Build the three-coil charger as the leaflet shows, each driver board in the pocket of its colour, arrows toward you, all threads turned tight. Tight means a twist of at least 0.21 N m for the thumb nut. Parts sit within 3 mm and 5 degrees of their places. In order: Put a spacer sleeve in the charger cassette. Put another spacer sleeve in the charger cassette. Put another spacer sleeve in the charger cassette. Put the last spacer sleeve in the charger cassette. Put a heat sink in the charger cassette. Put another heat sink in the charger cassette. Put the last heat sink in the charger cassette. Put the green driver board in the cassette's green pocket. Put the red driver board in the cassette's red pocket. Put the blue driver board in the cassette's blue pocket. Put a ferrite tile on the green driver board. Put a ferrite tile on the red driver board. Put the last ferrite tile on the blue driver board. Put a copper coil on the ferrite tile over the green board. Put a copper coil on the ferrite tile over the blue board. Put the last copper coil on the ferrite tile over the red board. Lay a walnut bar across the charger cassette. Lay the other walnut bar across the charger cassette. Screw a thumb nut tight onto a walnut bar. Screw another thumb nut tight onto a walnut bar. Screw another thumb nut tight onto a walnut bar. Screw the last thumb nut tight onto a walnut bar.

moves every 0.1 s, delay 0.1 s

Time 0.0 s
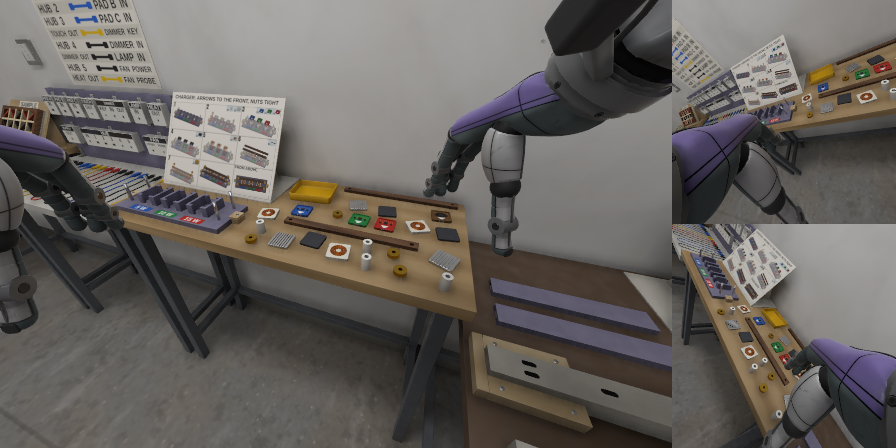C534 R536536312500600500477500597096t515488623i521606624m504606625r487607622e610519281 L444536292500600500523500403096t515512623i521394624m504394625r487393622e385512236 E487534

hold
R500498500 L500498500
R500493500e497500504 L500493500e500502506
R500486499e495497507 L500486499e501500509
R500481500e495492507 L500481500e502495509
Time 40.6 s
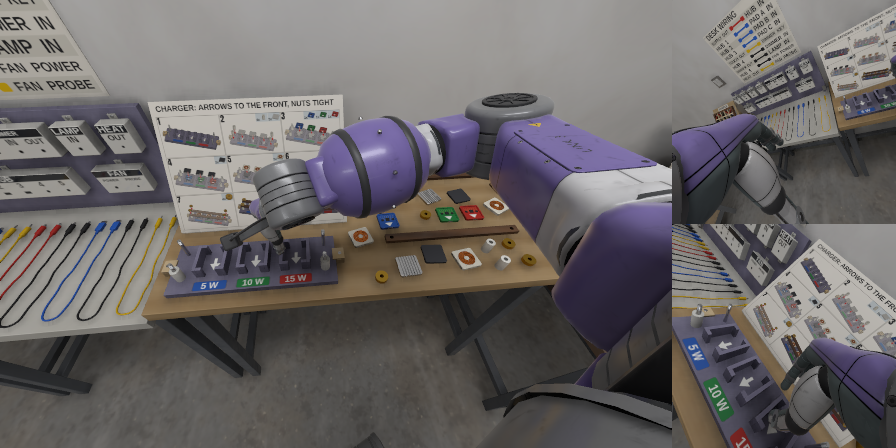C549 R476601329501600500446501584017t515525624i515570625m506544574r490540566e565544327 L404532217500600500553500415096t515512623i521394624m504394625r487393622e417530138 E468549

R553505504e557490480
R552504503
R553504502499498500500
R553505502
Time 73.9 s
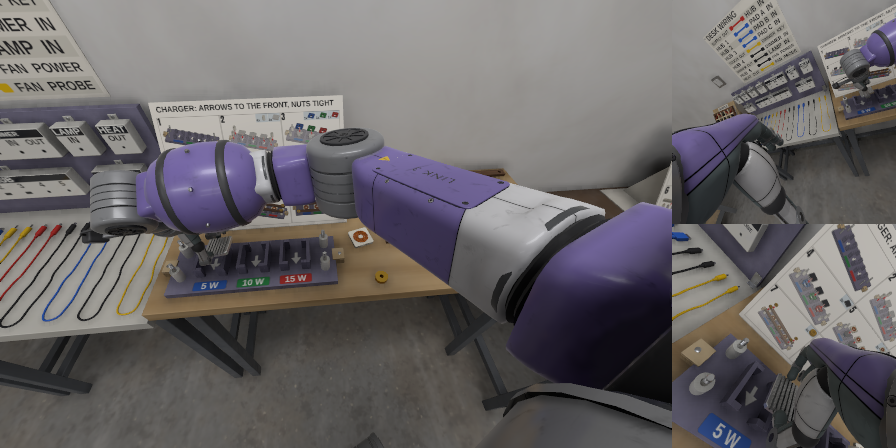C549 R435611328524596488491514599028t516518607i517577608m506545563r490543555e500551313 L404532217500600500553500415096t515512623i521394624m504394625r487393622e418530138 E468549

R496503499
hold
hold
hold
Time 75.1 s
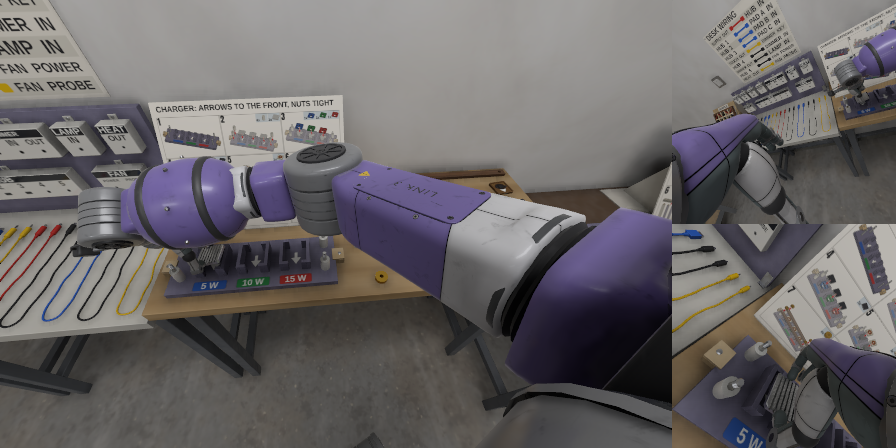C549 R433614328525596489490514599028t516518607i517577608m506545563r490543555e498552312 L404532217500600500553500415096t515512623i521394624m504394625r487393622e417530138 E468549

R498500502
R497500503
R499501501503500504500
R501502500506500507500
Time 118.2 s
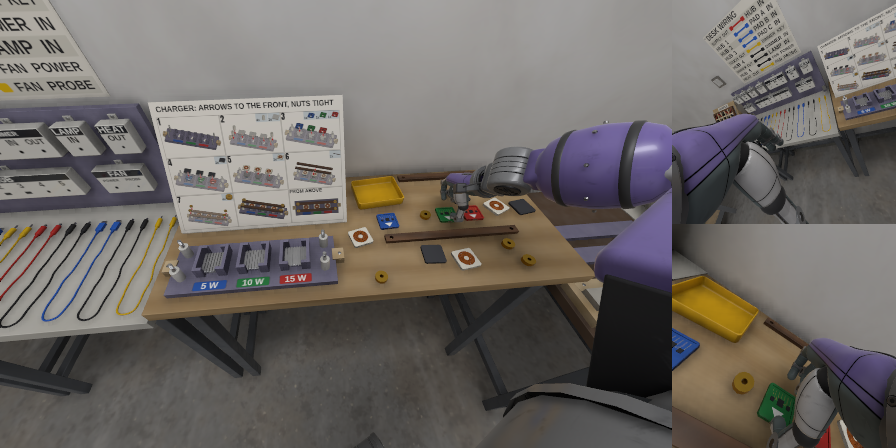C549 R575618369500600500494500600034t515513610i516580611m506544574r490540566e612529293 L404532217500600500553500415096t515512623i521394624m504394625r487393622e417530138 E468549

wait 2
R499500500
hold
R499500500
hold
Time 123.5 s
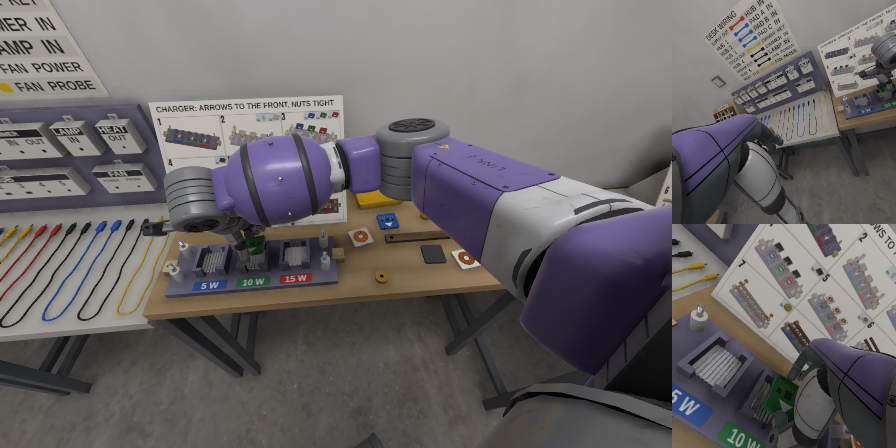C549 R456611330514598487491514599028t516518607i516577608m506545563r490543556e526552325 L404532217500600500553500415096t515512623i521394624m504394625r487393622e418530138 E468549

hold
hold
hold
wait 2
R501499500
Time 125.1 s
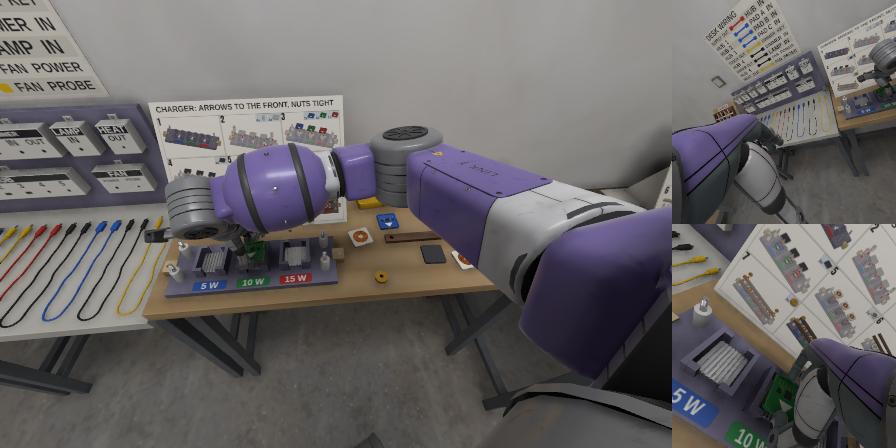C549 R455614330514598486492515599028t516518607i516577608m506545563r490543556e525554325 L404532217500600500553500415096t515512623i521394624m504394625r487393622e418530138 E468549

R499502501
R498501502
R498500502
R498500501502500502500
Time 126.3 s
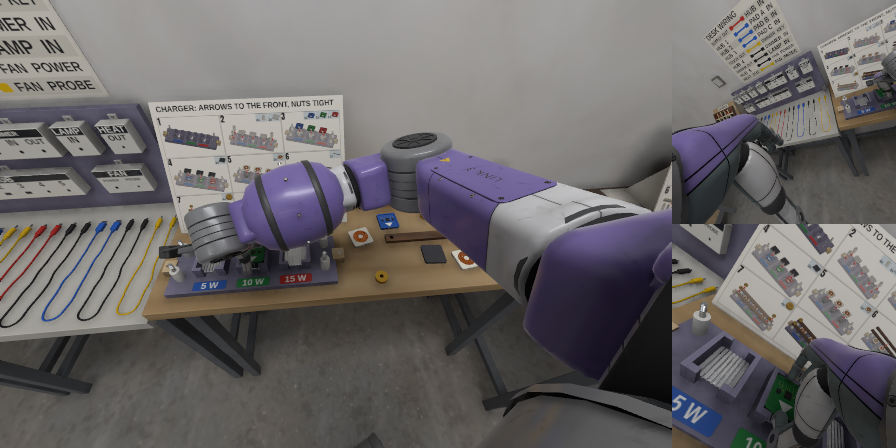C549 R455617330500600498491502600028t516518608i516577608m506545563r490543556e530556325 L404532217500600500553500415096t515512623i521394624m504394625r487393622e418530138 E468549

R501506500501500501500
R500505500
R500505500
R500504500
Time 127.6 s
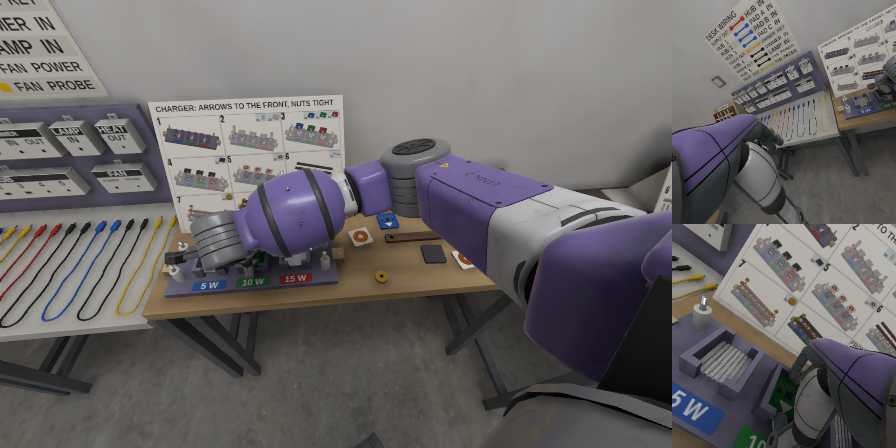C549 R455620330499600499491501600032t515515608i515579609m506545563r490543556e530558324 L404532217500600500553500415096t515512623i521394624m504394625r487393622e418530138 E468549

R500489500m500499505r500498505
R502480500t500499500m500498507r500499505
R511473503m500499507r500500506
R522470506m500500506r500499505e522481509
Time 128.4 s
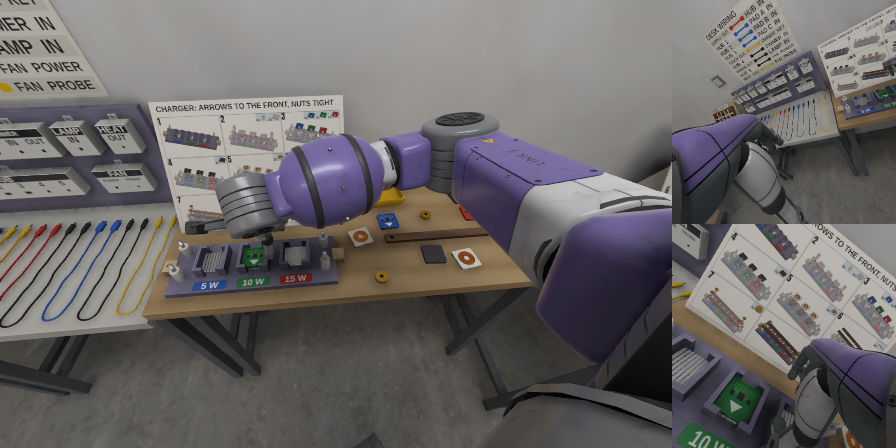C549 R472606336499600499491501600034t515513609i515581611m506544573r490540566e552549328 L404532217500600500553500415096t515512623i521394624m504394625r487393622e418530138 E468549

R551506514500500499500e552493492
R550505515e551492488
R550505515e550490485
R551506515e549489481
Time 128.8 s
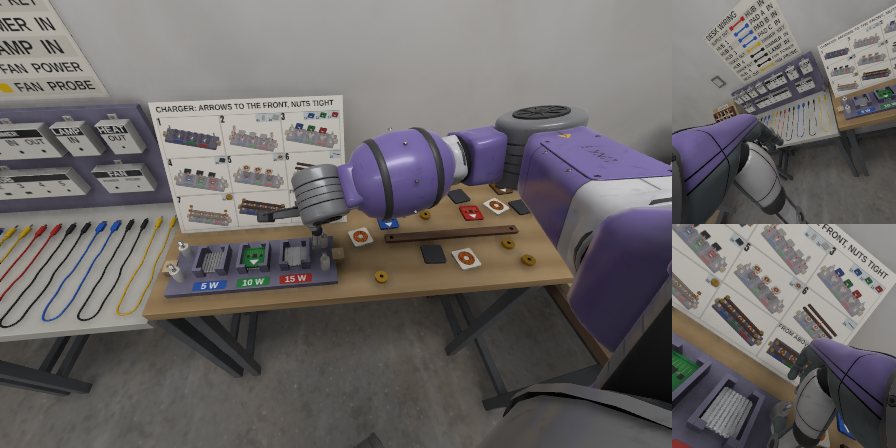C549 R495608342499600499491501600034t515513609i515581611m506544574r490540566e575545323 L404532217500600500553500415096t515512623i521394624m504394625r487393622e418530138 E468549

R550506514e546488478
R551505515e544487475
R551505515500501500500e541486473
R550505515
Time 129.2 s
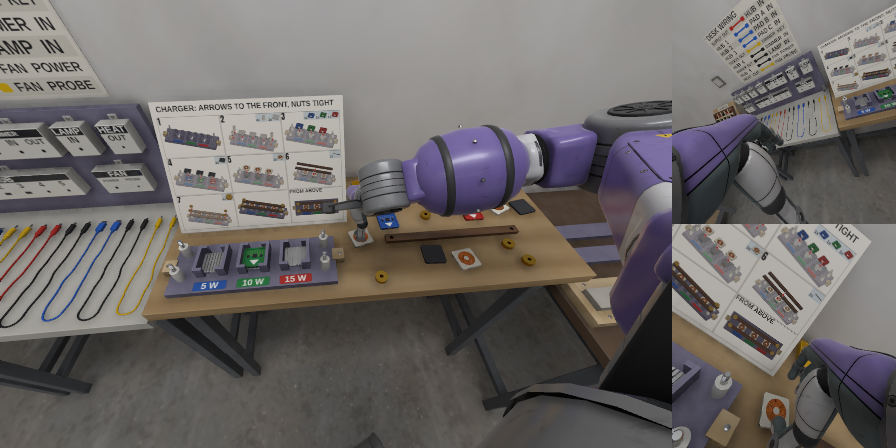C549 R517610349499600499491501600034t515513609i515581611m506544574r490540566e594540313 L404532217500600500553500415096t515512623i521394624m504394625r487393622e418530138 E468549

R551506515
R551506515
R550505515501500500500
R551505515
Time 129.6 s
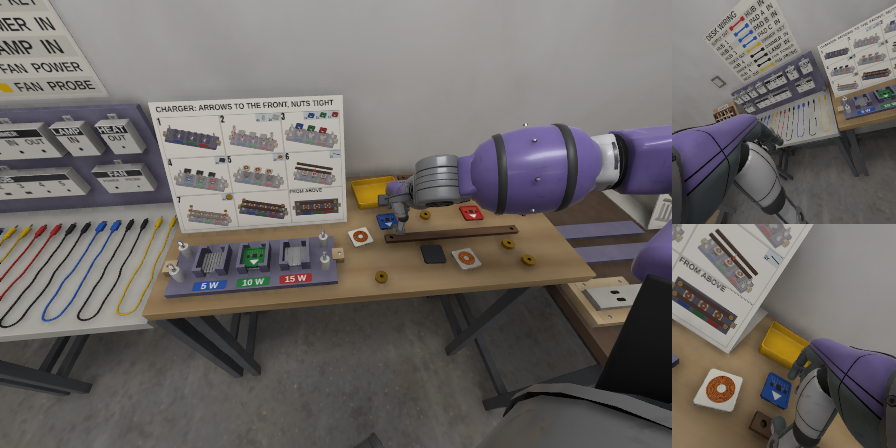C549 R540613356499600499492501600034t515513609i515581611m506544574r490540566e607533300 L404532217500600500553500415096t515512623i521394624m504394625r487393622e418530138 E468549

R550505514
R552505515500501499500
R552505515
R550505515
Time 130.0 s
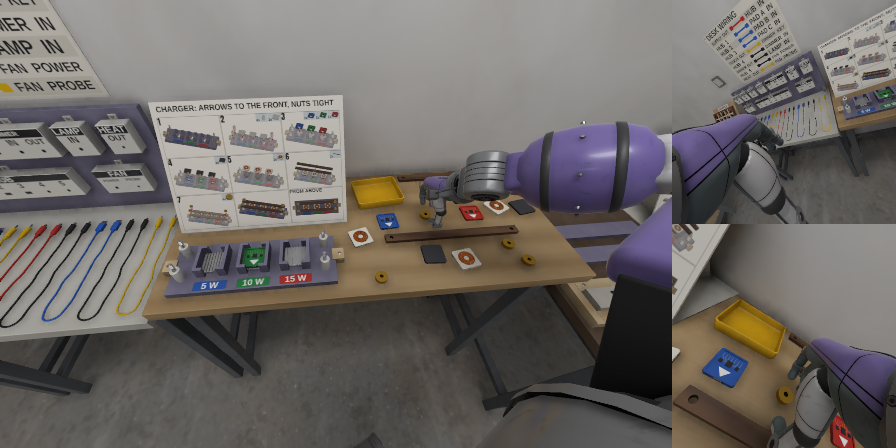C549 R563615362500600500492500600034t515513609i515581611m506544574r490540566e613529292 L404532217500600500553500415096t515512623i521394624m504394625r487393622e418530138 E468549

R551505516e506497490
R549505515
R543504513
R536504510501501500500
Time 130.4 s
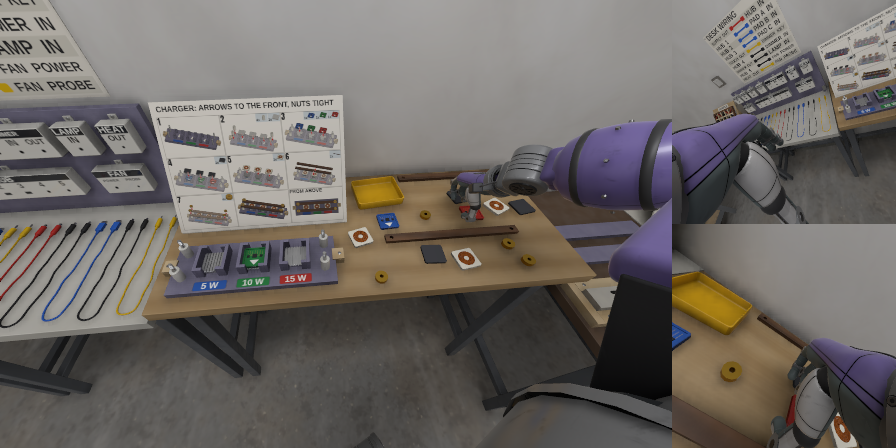C549 R584618369500600500493500600034t515513609i515581611m506544574r490540566e614527289 L404532217500600500553500415096t515512623i521394624m504394625r487393622e418530138 E468549

R520502506
R506500502
hold
R500500500
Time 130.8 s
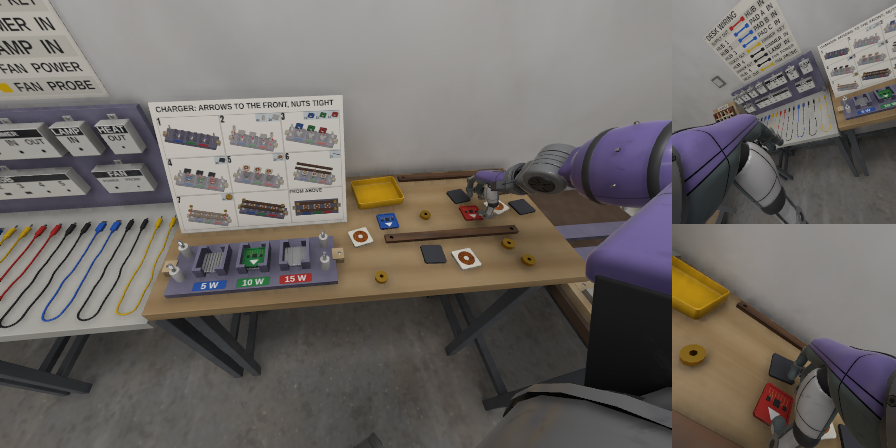C549 R592618371500600500493500600034t515513609i515581611m506544574r490540566e614527289 L404532217500600500553500415096t515512623i521394624m504394625r487393622e418530138 E468549

R500502500
R500509499499499499500
R499515499
R499516500
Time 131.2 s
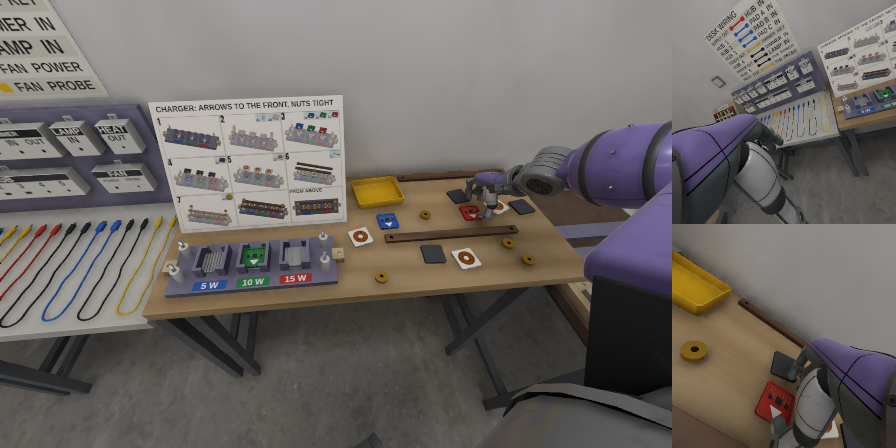C549 R592622371501600500492500600034t515513609i515581611m506544574r490540566e613528291 L404532217500600500553500415096t515512623i521394624m504394625r487393622e418530138 E468549

R499513500t501503498i501497497
R500509500t501505497i501495497
R500505500t501505498i501495498
Rt501504498i501496499
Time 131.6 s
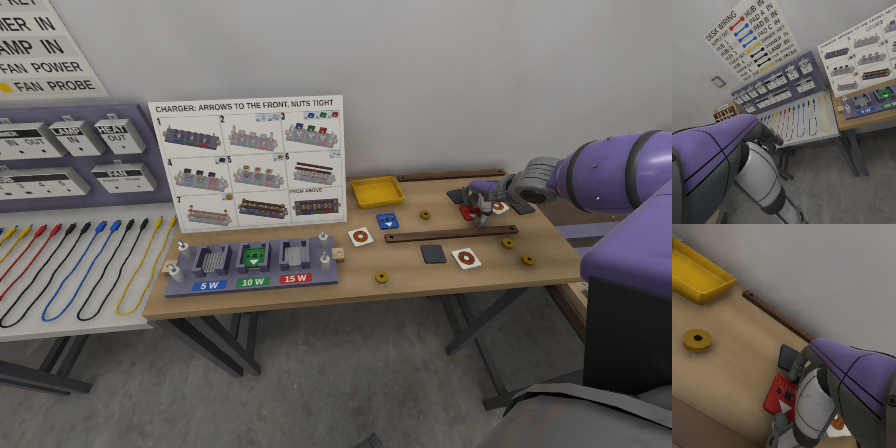C549 R592626371500600500492500600028t516517607i516577608m506544574r490540566e612530293 L404532217500600500553500415096t515512623i521394624m504394625r487393622e418530138 E468549

R500501500t500502499
Rt500504499i500495498m500500498r500500499
Rm500500497r500500497
hold
Rt500504499m500500498r500500497
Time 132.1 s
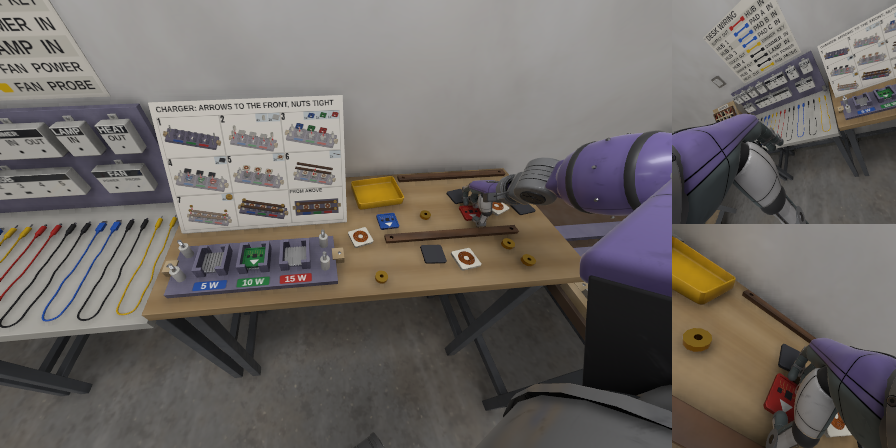C549 R592626371500600500492500600028t516518607i516577607m506544571r490540563e612530293 L404532217500600500553500415096t515512623i521394624m504394625r487393622e418530138 E468549

Rt500505499i501494499m500500497r500501498
hold
R500500500t500506499i501492498m500500497r500501498
R495492498
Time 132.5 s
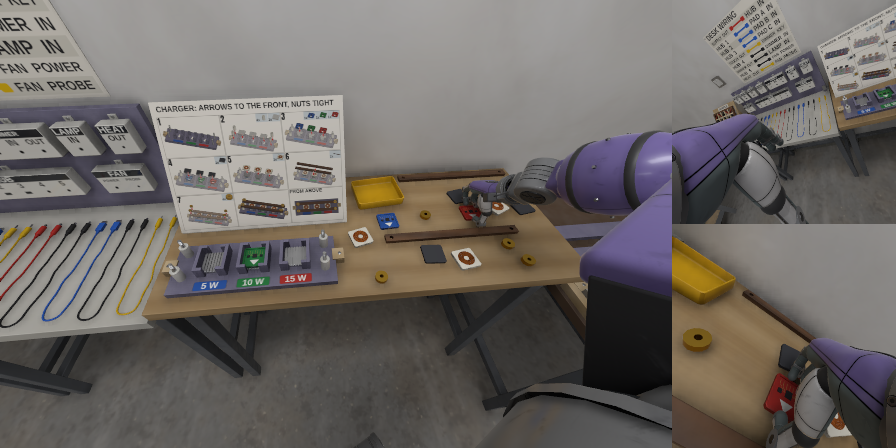C549 R592626371500600500492500600028t516518607i516577608m506544568r490541561e612530293 L404532217500600500553500415096t515512623i521394624m504394625r487393622e418530138 E468549

R488484496t500508498i501491497r500500498
R473482492499500499500t501509498i502490498m500501498r500500498
R459484487498500498500
R451487485t501510497i502489497m500501498r500501498
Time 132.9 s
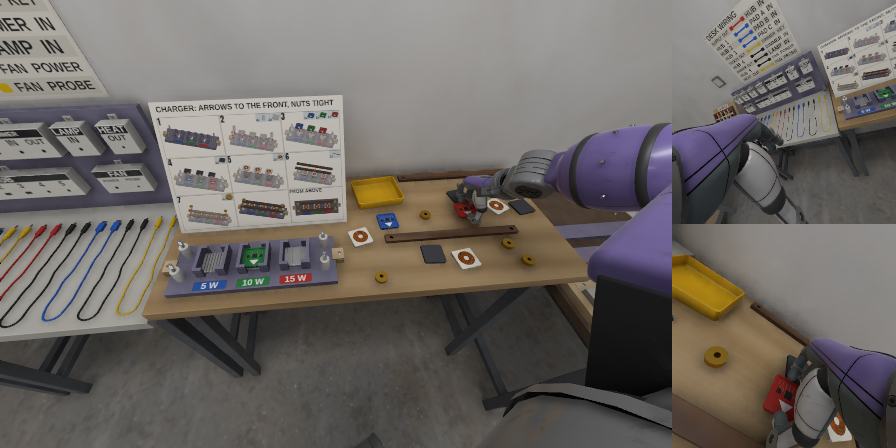C549 R580619367502600498492502600028t516517607i517576608m506544566r490542558e613528291 L404532217500600500553500415096t515512623i521394624m504394625r487393622e417530138 E468549

R450490484498499499500t500511497i501488496
R451491483498499498500
R451492483498500498500t500512497m500500498r500501499
R451492484498500499500
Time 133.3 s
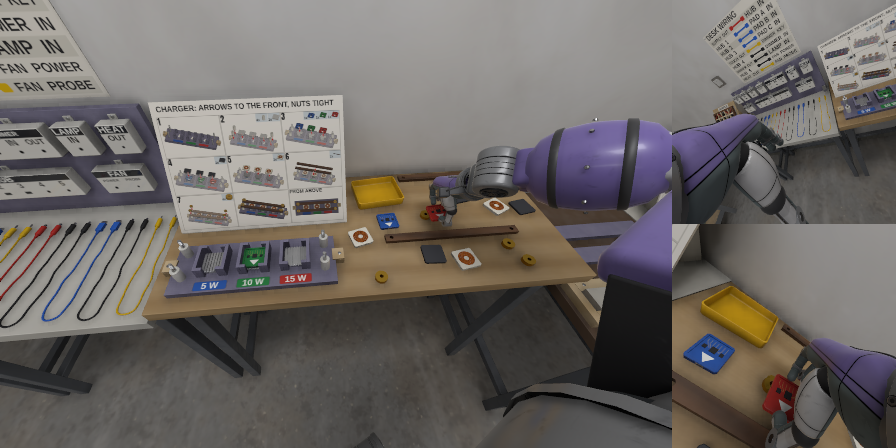C549 R559615360505600496492504600028t517518607i516576608m506545564r490543557e611530295 L404532217500600500553500415096t515512623i521394624m504394625r487393622e417530138 E468549

R451492484498499499500
R451492484498499498500
R450492484498499498500
R451492484e473511528
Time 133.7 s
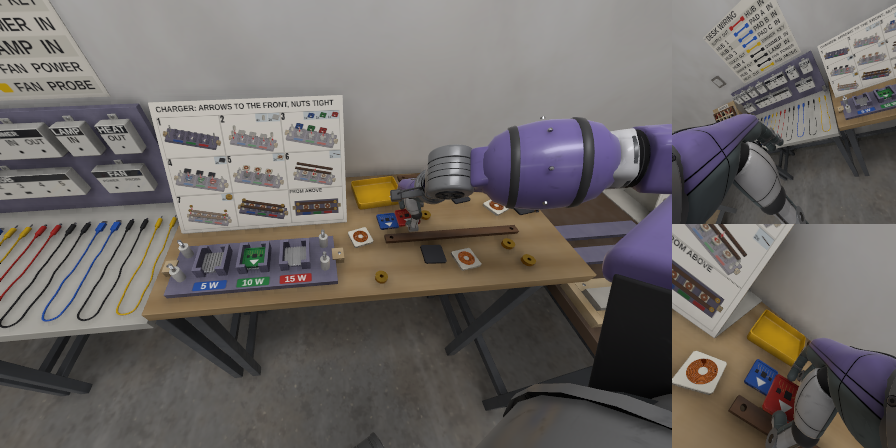C549 R537611352507600494491507599028t516518608i516576608m506545563r490543556e603536305 L404532217500600500553500415096t515512623i521394624m504394625r487393622e418530138 E468549

R451492484498500499500
R452491485498500498500
R451492483498499498500
R449491483498499498500
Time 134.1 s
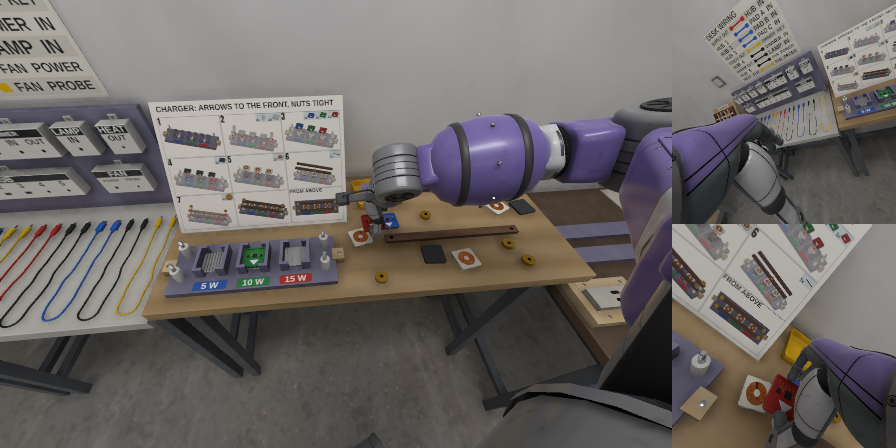C549 R515607345509599491491509599028t516518608i516576608m506545563r490543556e587541318 L404532217500600500553500415096t515512623i521394624m504394625r487393622e417530138 E468549

R450492483e452508525
R451492484498500499500
R451494484498499498500
R451500484498499498500
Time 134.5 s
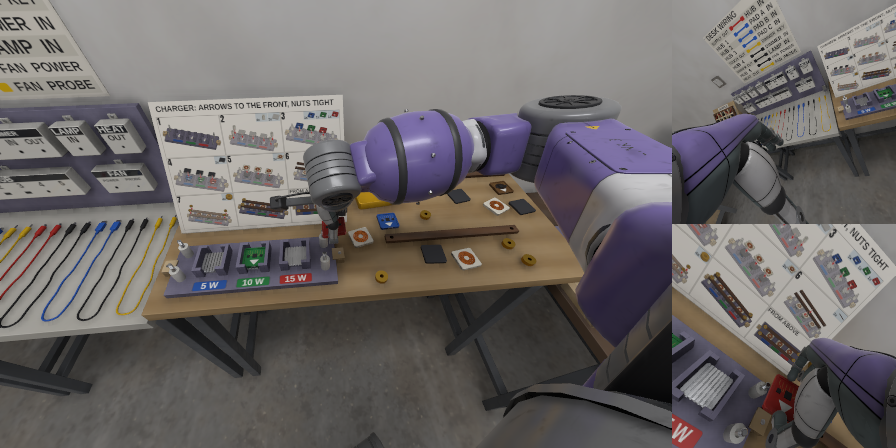C549 R494604337512599489491513599028t516518608i516576608m506545563r490543556e565545327 L404532217500600500553500415096t515512623i521394624m504394625r487393622e417530138 E468549

R453507485
R465517488499500499500e462511502
R480524493e477510499
R492518497499500500500
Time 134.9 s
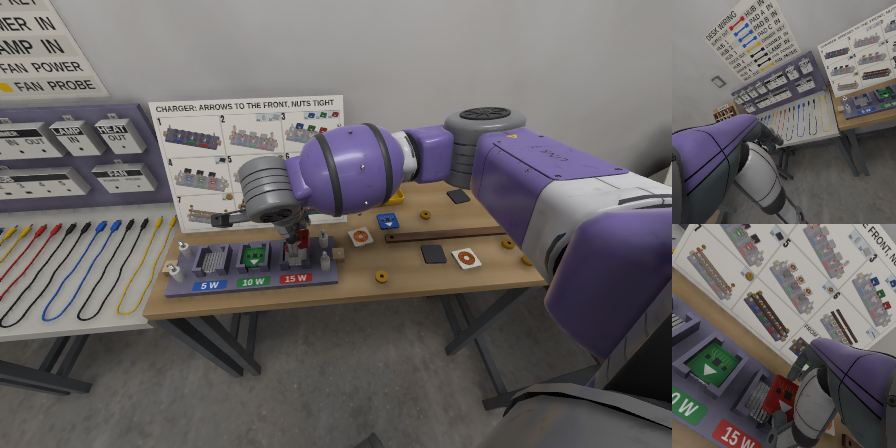C549 R478610332514598487491514599028t516518608i516576608m506545563r490543556e548550328 L404532218500600500553500415096t515512623i521394624m504394625r487393622e418530138 E468549

hold
Rt499512496r500500499
hold
hold
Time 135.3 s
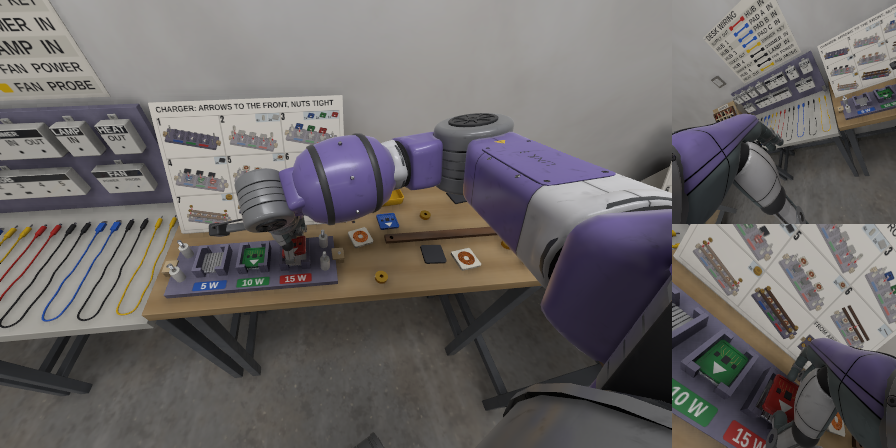C549 R478612332514598486491515598028t516518607i516577608m506545563r490543556e547551328 L404532217500600500553500415096t515512623i521394624m504394625r487393622e418530138 E468549

R500501501
R500502501
R500503500
R500504500
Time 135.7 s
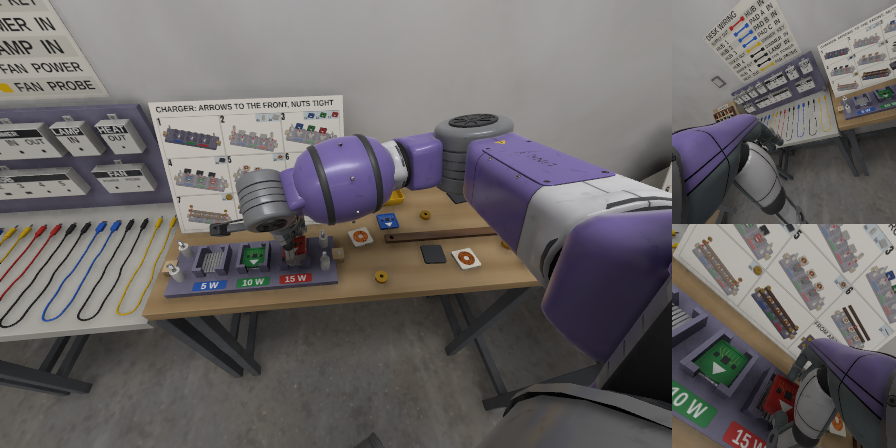C549 R478613332514598486491515598028t516518607i516577608m506545563r490543555e547551328 L404532217500600500553500415096t515512623i521394624m504394625r487393622e418530138 E468549

R500505500
R500504500
hold
R499501501
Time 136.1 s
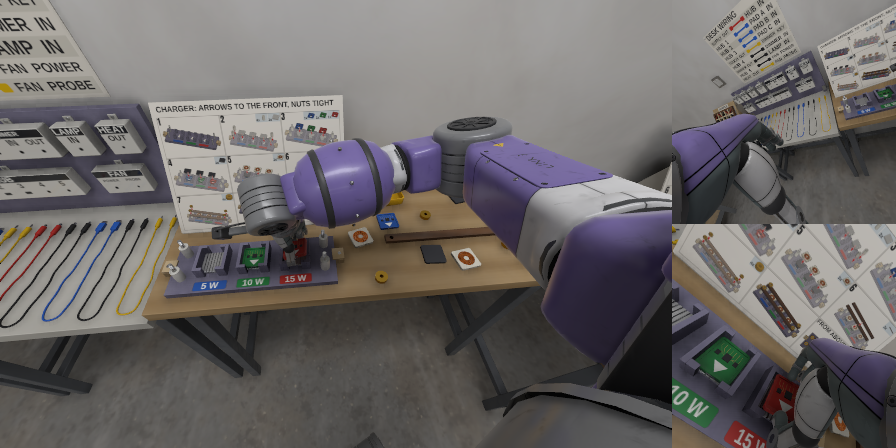C549 R478614332514598486491515598028t516518607i516577608m506545563r490543555e547552328 L404532217500600500553500415096t515512623i521394624m504394625r487393622e418530138 E468549

R497500502
R497500503501501501500
R499501501504501504500
R501502501506500507500
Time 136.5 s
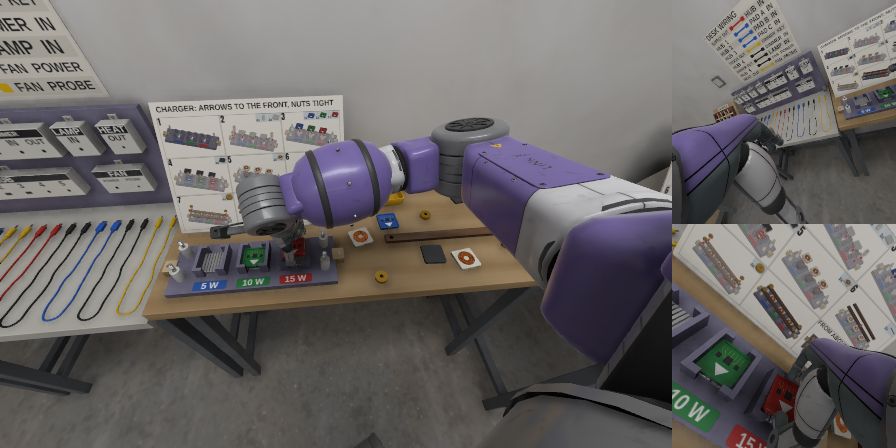C549 R477615333511599489491512599028t515518608i516577608m506545563r490543555e548552328 L404532217500600500553500415096t515512623i521394624m504394625r487393622e418530138 E468549

R501503500507500509500
R501504500507500509500
R501504500504500505500
R501506501502500502500
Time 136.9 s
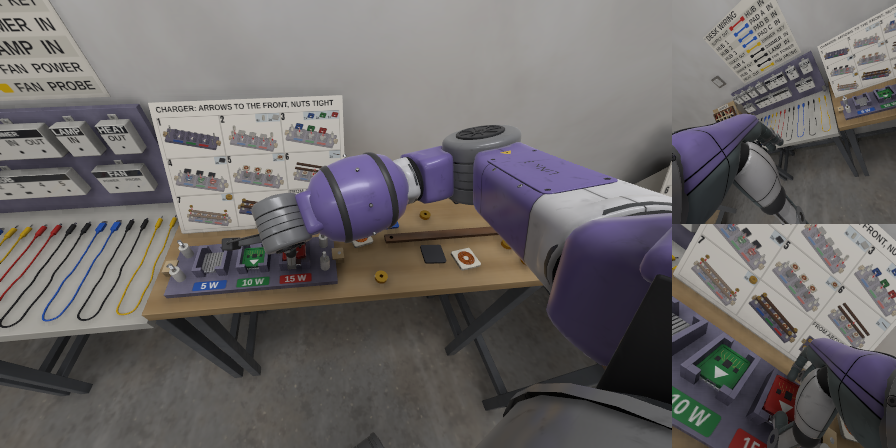C549 R477616333500600498490502599028t515518608i516577608m506545563r490543555e552555327 L404532217500600500553500415096t515512623i521394624m504394625r487393622e417530138 E468549

R501506501
R501506501
R501505500500500501500
R501507500
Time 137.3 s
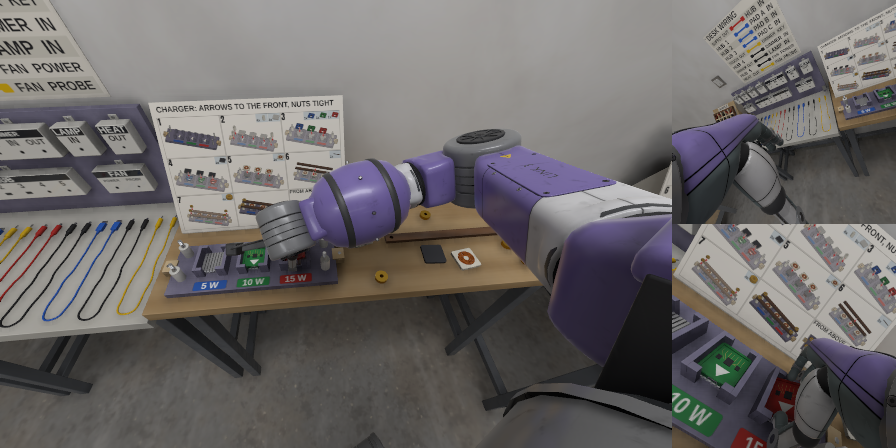C549 R477617333498600499490501599028t515518607i516577608m506545563r490543555e553556327 L404532218500600500553500415096t515512623i521394624m504394625r487393622e418530138 E468549

R502509500500500500500
R501507500
hold
R500501500
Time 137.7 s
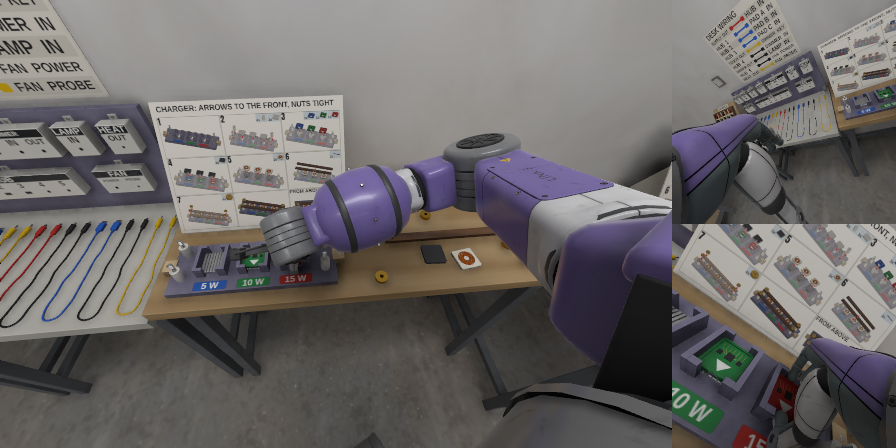C549 R477620333498600499490501599028t516518607i516577608m506545563r490543555e553557326 L404532217500600500553500415096t515512623i521394624m504394625r487393622e418530138 E468549

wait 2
Rt500506498i501493498
R500500500t500501500i500499500
Rt500499500i500501500
Rt500498500i500502500
Rt499497502i499503502
Rt499496503i499503503m500500501r500499501
Rm500499505r500498505
R500498500t500499501m500500506r500497506
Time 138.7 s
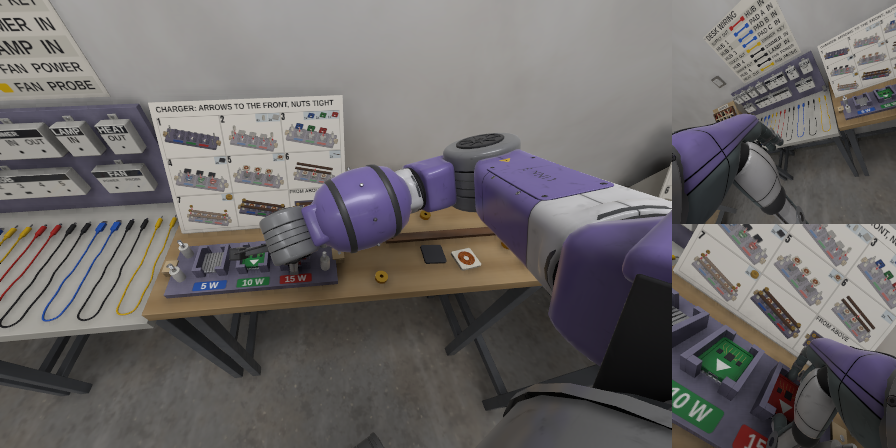C549 R477620333499600499490501599034t515514610i515580610m506545563r490543556e553557326 L404532217500600500553500415096t515512623i521394624m504394625r487393622e418530138 E468549

R500490500m500500506r500498506e500493503
R501481501t500500499m500500506r500499505e502488504
R504477502500495500500m500499505r500500504e510485503
R507477504500489500500e520484502
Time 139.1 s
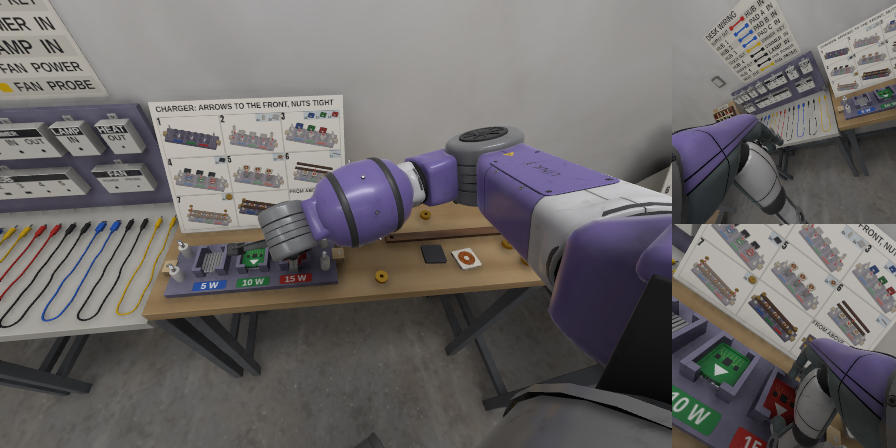C549 R478614333498600499488501599034t515514610i515581611m506544572r490540564e555552327 L404532217500600500553500415096t515512623i521394624m504394625r487393622e418530138 E468549

R513483508500485500500e530483500
R520489510500482500500r500500501
R523495511500482500500
R523499512500482500500
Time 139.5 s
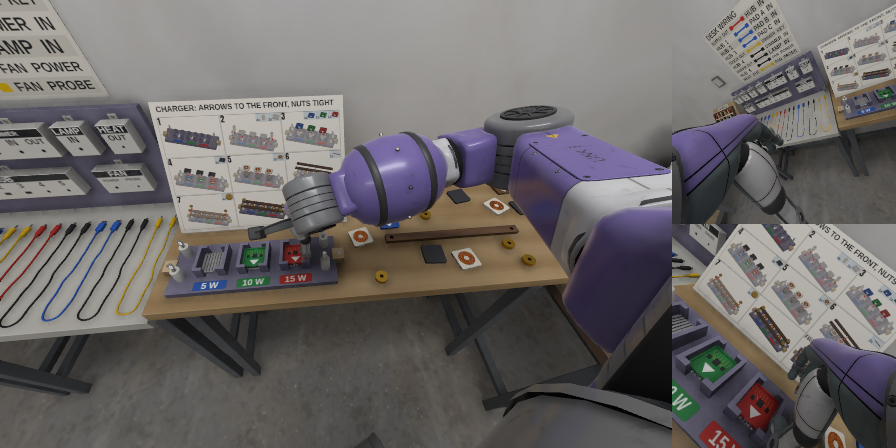C549 R484608336499600499465501594034t515513609i515581611m506543574r490540566e570545325 L404532217500600500553500415096t515512623i521394624m504394625r487393622e418530138 E468549

R523502512500482501500
R523504512500482501500
R524505512500482500500
R523505512500483500500
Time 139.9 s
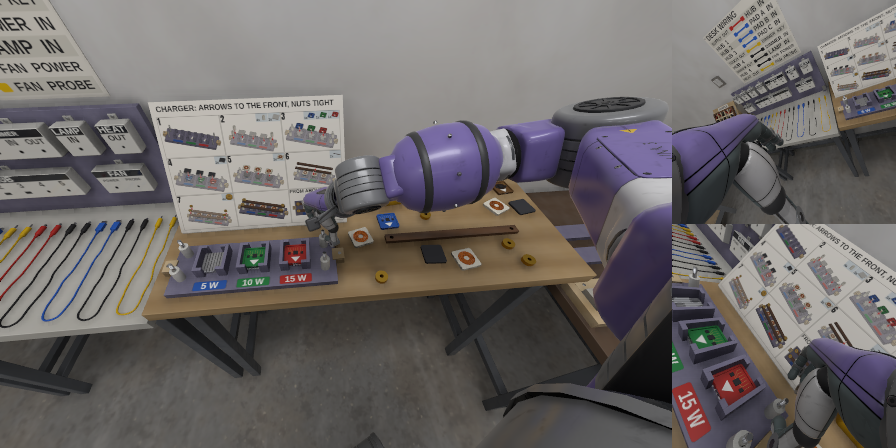C549 R495609342499600498441500580034t515513609i515581611m506543574r490540566e585541319 L404532217500600500553500415096t515512623i521394624m504394625r487393622e418530138 E468549

R523505512501482500500
R523506512501482500500
R523506512500482500500
R524506512500482500500
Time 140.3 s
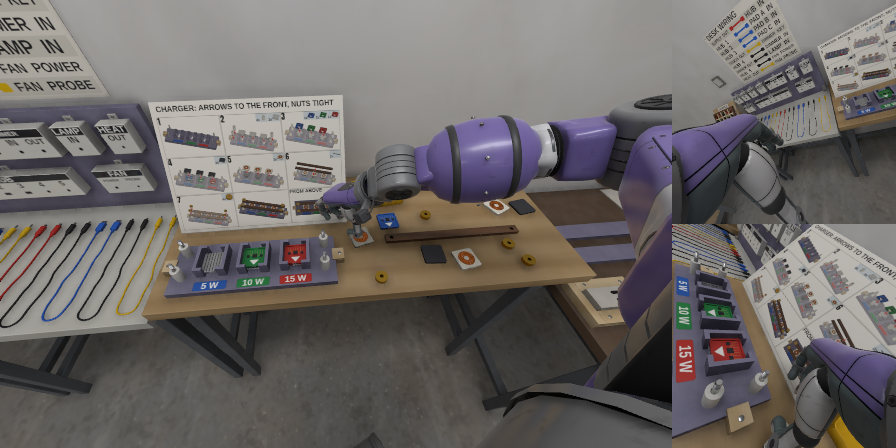C549 R505611347499600499421500561034t515513609i515581611m506543574r490540566e594538313 L404532217500600500553500415096t515512623i521394624m504394625r487393622e418530138 E468549

R524506512500482500500
R524506512500482500500
R523506513501482500500
R523506512501481500500
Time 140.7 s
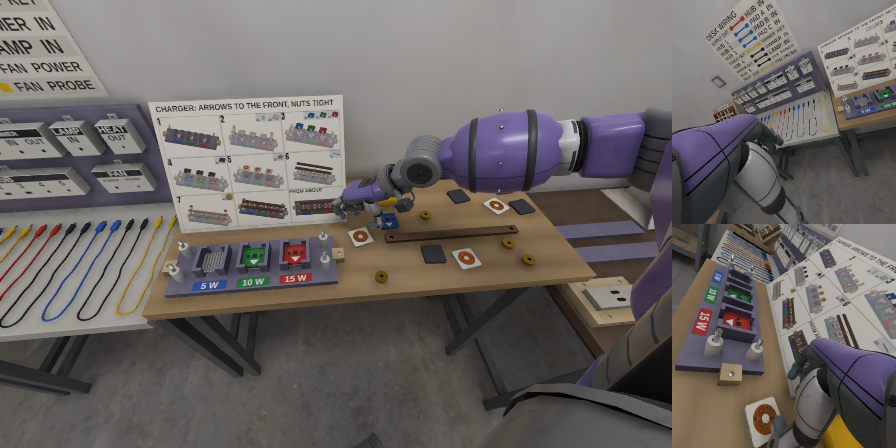C549 R515614352499600499408500538034t515513609i515581611m506543574r490540566e597536311 L404532217500600500553500415096t515512623i521394624m504394625r487393622e418530138 E468549

R523506512500481500500
R522506512500481500500e497499503
R522505511501481500500
R523505512501481500500
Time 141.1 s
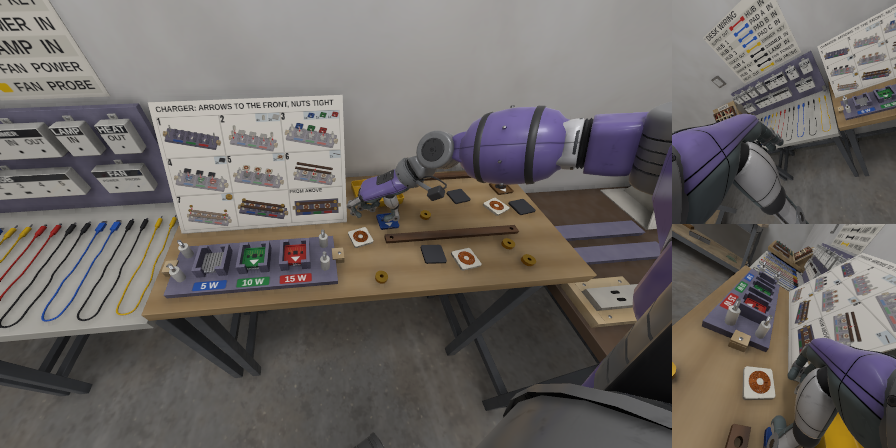C549 R525616358499600500401499511034t515513609i515581611m506543574r490540566e597536311 L404531217500600500553500415096t515512623i521394624m504394625r487393622e417530138 E468549

R522506511500482499500
R520505510500484499500
R512503506501490500500
hold
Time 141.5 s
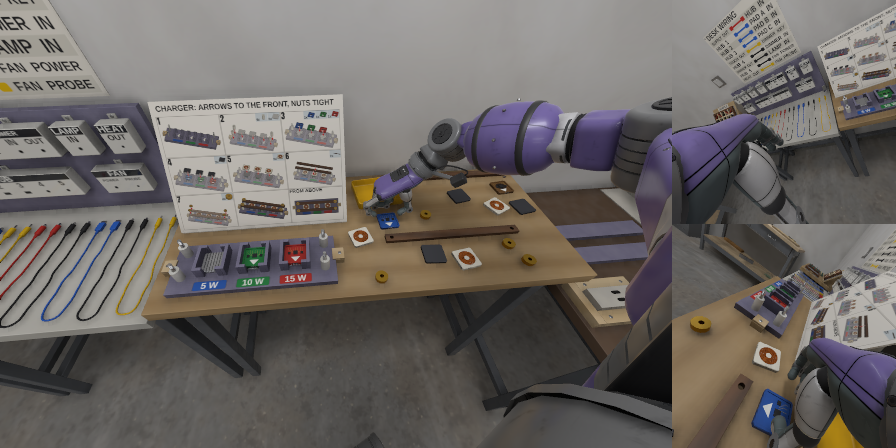C549 R535618362500600500401500487034t515513609i515581611m506543574r490540566e594539313 L404531217500600500553500415096t515512623i521394624m504394625r487393622e417530138 E468549

hold
R500500500
R500501500
R500508500499499500500
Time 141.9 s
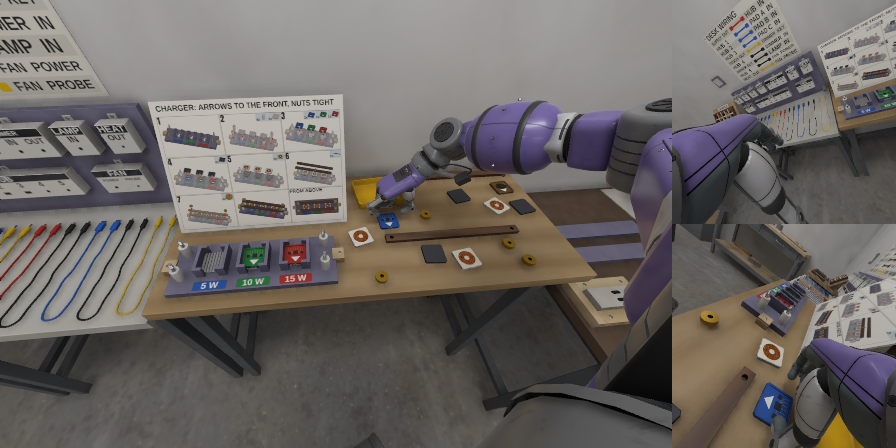C549 R535618363500600501401500485034t515513609i515581611m506543574r490540566e594539313 L404531217500600500553500415096t515512623i521394624m504394625r487393622e417530138 E468549

R500515500499499499500
R500515501
R500512500t501503498i501497497
R501509500t501505497i501495497
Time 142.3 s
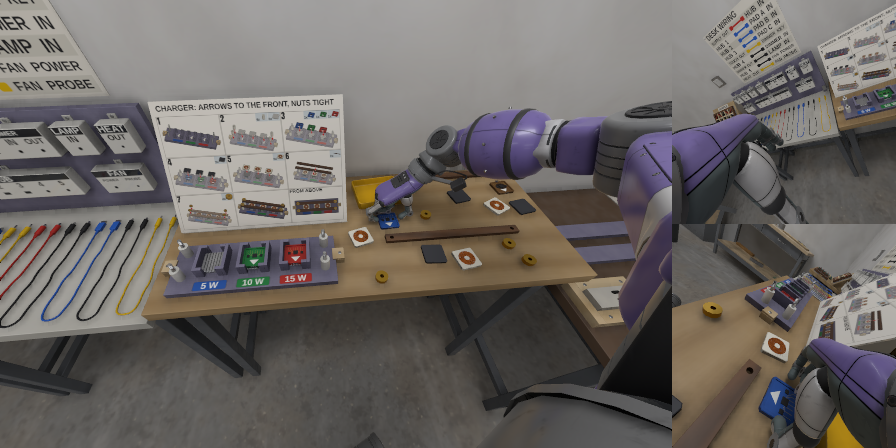C549 R535624363500600500401500485033t515514609i515580610m506543574r490540566e591541315 L404531217500600500553500415096t515512623i521394624m504394625r487393622e417529138 E468549

R500506500t501505498
Rt501504499i501496499
Ri500498499
Rt500506499i500496499m500500498r500500498
Rm500500497r500500497
hold
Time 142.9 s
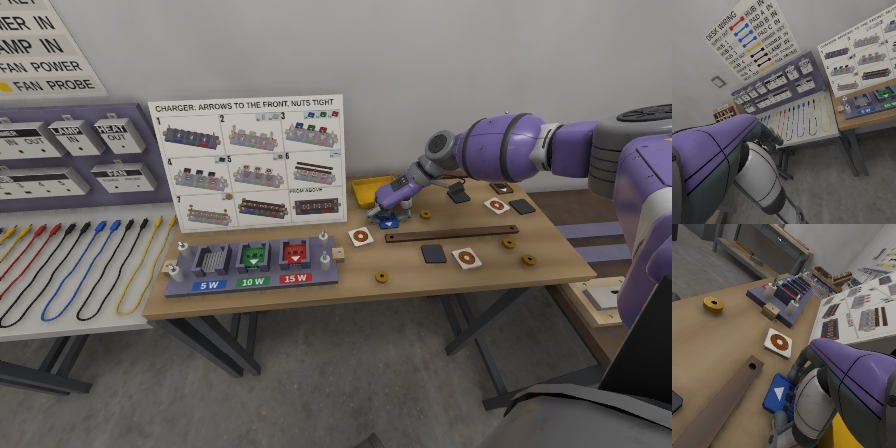C549 R535625363500600500401500485028t516518607i516577608m506543573r490540565e591542315 L404531217500600500553500415096t515512623i521394624m504394625r487393622e417530138 E468549

Rm500500498r500501498
hold
hold
R500493495500499500500
R500485488500498500500
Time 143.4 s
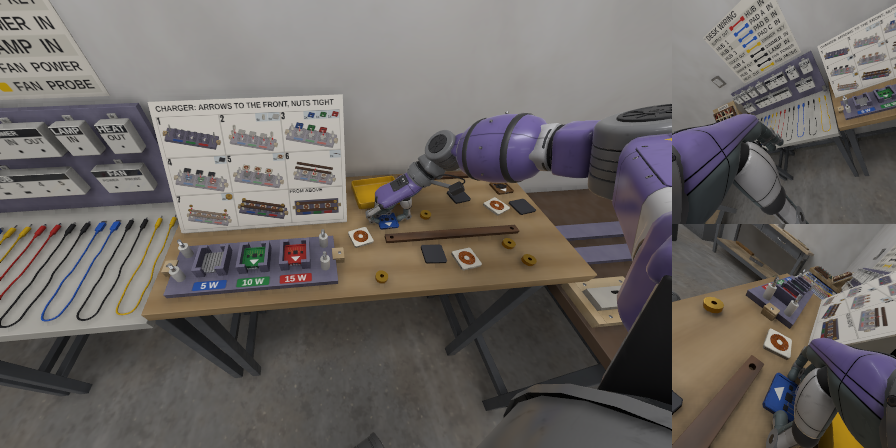C549 R535625362500600500401500484028t516518607i516577608m506544570r490541562e592541315 L404531217500600500553500415096t515512623i521394624m504394625r487393622e417530138 E468549

R500484473500495500500
R500489458499492499500t501506499i501494498m500500498r500500498
R499494451499492499500
R499499452499492500500t500507498i501493498m500500498r500500498
